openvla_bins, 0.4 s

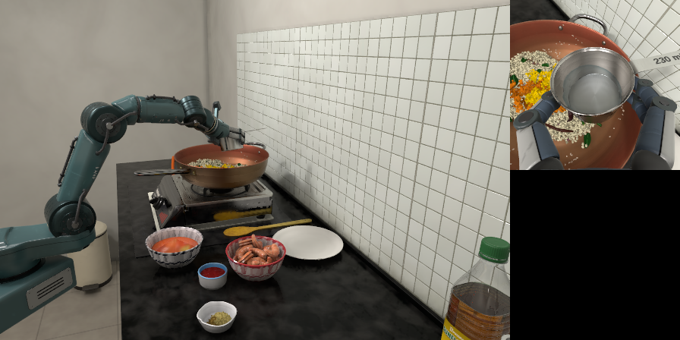R -78 -92 1230, 40 28 87, 92 -13 -38, 68, tips 0 -43 122, 10 40 123, -10 38 123. Camera 536, 0 -95 -30

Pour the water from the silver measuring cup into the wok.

129 129 128 85 137 94 128 128 129 128 128 127 127 128 127 127
